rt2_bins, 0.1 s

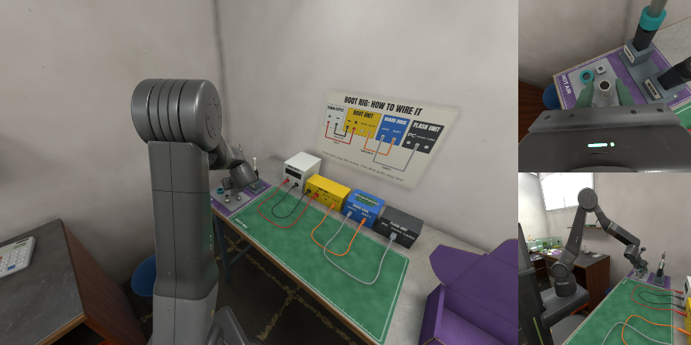R 517 -352 62, 72 -13 -68, -18 -98 0, 40. Base. Head -36 34. Camera -98 -54 587, 67 -49 -56, -59 -81 0

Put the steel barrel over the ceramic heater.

0 128 128 128 128 128 128 254 128 128 128 128 128
